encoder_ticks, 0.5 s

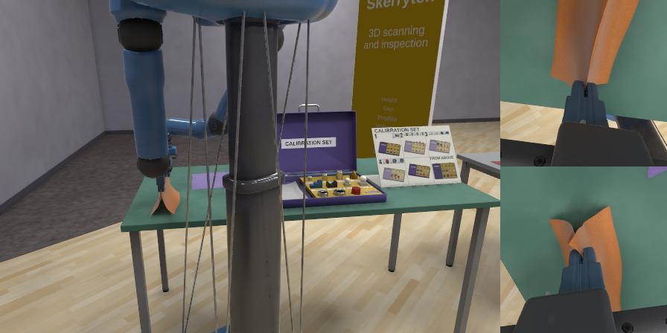R joints -19 29 62 0 -91 51, 573 -42 106, -1 0 -100, -53 -85 1, 2. L joints -25 1 100 0 -101 -7, 408 60 107, 1 0 -100, -53 -85 0, 2. Torso joints 801. Base. Camera -874 593 594, 76 -58 -29, -61 -79 -1
1827,2374,2750,2047,1015,2633,2,1760,2060,3191,2047,897,1970,2,801,0,0,2048

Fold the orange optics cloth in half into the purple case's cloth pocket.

1834,2395,2775,2046,971,2604,1,1755,2092,3213,2047,836,1995,2,801,0,0,2048
